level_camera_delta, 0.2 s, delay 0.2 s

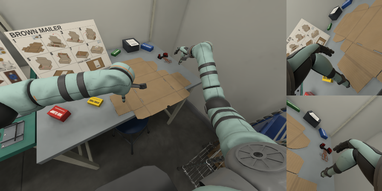R 263 367 640, -9 94 33, -25 -34 91, 70, tips 13 1 106, 18 81 106, 3 85 105. L -76 374 320, -1 100 3, 34 4 -94, 81, tips 13 10 103, 18 -89 104, 3 -89 105. Base. Head -22 40. Camera 1295, 6 77 63, 100 -8 0

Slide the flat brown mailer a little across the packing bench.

R499503504500500499488t500504500i500496500m500494500 L476501556509504503500t500500500 B500500500
